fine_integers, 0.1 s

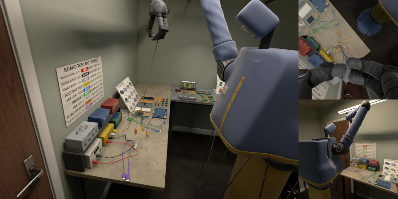R 549 -120 717, 0 1 -100, -64 77 0, 0, tips 0 -15 160, 15 5 161, -15 12 160. Base. Camera 531 771 739, 4 -92 -38, -100 -6 5
54891,-11981,71733,-10757,29484,67,43,0,-1464,16015,1517,496,16143,-1517,1162,15964,0,0,0

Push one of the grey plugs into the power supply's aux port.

54903,-11990,71758,-10757,29486,58,0,0,431,14699,1517,-1061,15169,-1517,-115,15261,2,3,-1
